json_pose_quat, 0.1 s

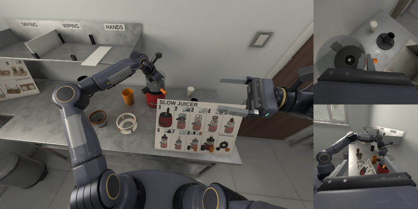R 341 -176 1198, 26 95 -16, 95 -23 19, 110. L 624 39 1014, 39 -45 -80, -76 -65 0, 6. Base. Head 6 48. Camera 51 8 1448, 66 7 -75, 10 -99 0
{"right": {"position": [0.341, -0.176, 1.198], "rotation": [0.339, -0.559, -0.519, -0.551], "gripper": 0.110}, "left": {"position": [0.624, 0.039, 1.014], "rotation": [0.132, 0.863, -0.394, 0.287], "gripper": 0.006}, "base": [0.000, 0.000, 0.000], "head": [0.105, 0.845]}

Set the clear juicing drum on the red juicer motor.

{"right": {"rotation": [0.339, -0.559, -0.519, -0.550]}, "left": {"position": [0.624, 0.038, 1.011], "rotation": [0.130, 0.863, -0.394, 0.288], "gripper": 0.000}}
